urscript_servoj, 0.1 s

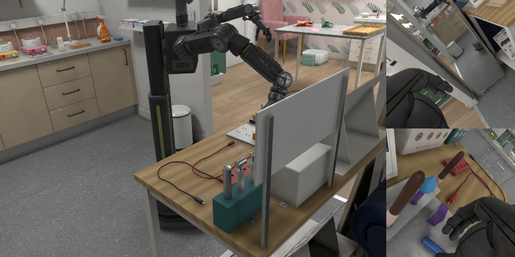R joints -57 130 0 65 110 -70 126, 418 -640 907, 0 1 -100, -65 -76 0, 24, tips 12 21 104, 20 58 105, 6 58 105, -9 33 55, -18 33 50. L joints 100 66 -83 103 101 -68 -6, 522 249 1090, 0 0 -100, -72 70 0, 77, tips 13 5 105, 20 -84 106, 5 -84 106, -8 -34 55, -18 -33 50. Torso joints 699. Base. Camera 180 -1822 1495, -5 90 -43, 100 3 -6
servoj([-0.9889, 2.2654, 0.0068, 1.1393, 1.9172, -1.2154, 2.1993]) # right
rq_move(179) # right
set_thumb([0.012, 0.021, 0.104]) # right
set_index([0.020, 0.058, 0.105]) # right
set_middle([0.006, 0.058, 0.105]) # right
set_ring([-0.009, 0.033, 0.055]) # right
set_little([-0.018, 0.033, 0.050]) # right
servoj([1.7418, 1.1461, -1.4431, 1.7964, 1.7666, -1.1829, -0.1014]) # left
rq_move(13) # left
set_thumb([0.013, 0.005, 0.105]) # left
set_index([0.020, -0.084, 0.106]) # left
set_middle([0.005, -0.084, 0.106]) # left
set_ring([-0.008, -0.034, 0.055]) # left
set_little([-0.018, -0.033, 0.050]) # left
set_torso([0.699])
set_base([0.000, 0.000, 0.0000])

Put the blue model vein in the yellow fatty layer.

servoj([-0.9986, 2.2645, 0.0097, 1.1374, 1.9175, -1.2096, 2.2019]) # right
rq_move(181) # right
set_thumb([0.013, 0.021, 0.104]) # right
set_ring([-0.009, 0.034, 0.056]) # right
set_little([-0.017, 0.032, 0.049]) # right
set_thumb([0.013, 0.006, 0.105]) # left
set_little([-0.018, -0.033, 0.049]) # left
